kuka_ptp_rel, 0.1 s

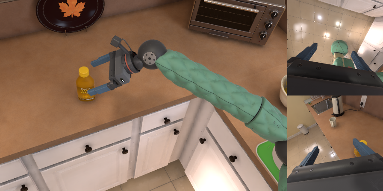R joints 115 33 -96 74 135 -51 148, 966 -42 294, 33 78 -53, 92 -39 0, 110. L joints -18 135 52 104 138 -100 46, 581 273 373, 0 0 -100, 0 -100 0, 110. Torso joints 456. Camera 364 124 1014, 53 -31 -79, -42 -91 8

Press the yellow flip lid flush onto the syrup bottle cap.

END
